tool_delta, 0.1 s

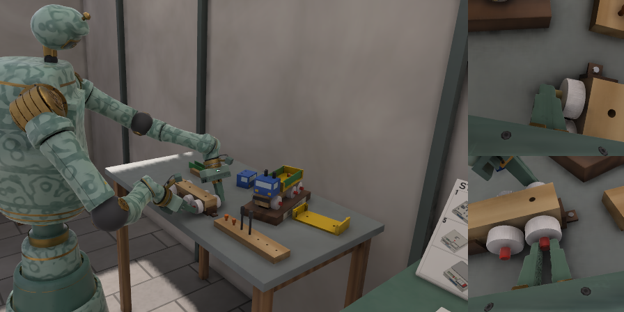R -130 631 1312, 64 56 53, 63 0 -78, 13. L -24 626 1404, 27 91 -32, -77 1 -64, 0. Base. Camera 658, 1 31 95, 100 -4 0

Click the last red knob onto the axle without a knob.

R504500506500500500487 L500505501499500500501
